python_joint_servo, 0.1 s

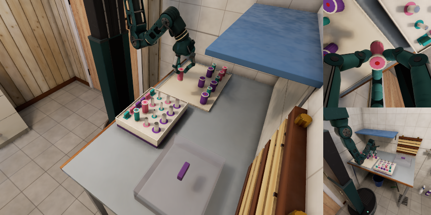R joints 13 7 128 23 -99 155, 425 -34 1020, 0 1 -100, -92 -39 -1, 22, tips 0 -19 150, 17 10 151, -17 10 150. Torso joints 794. Base. Camera 776 -705 1468, -41 60 -68, 81 59 4
arm.servo_j([0.221, 0.114, 2.226, 0.394, -1.724, 2.708])
arm.gripper.move(0.022)
arm.move_thumb(0.000, -0.019, 0.150)
arm.move_index(0.017, 0.010, 0.151)
arm.move_middle(-0.017, 0.010, 0.150)
torso.move(0.794)
base.move(0.000, 0.000, 0.000)

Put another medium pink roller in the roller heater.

arm.servo_j([0.412, 0.127, 2.235, 0.410, -1.760, 2.687])
arm.gripper.move(0.007)
arm.move_thumb(0.000, 0.001, 0.140)
arm.move_index(-0.009, -0.005, 0.133)
arm.move_middle(0.009, -0.005, 0.133)
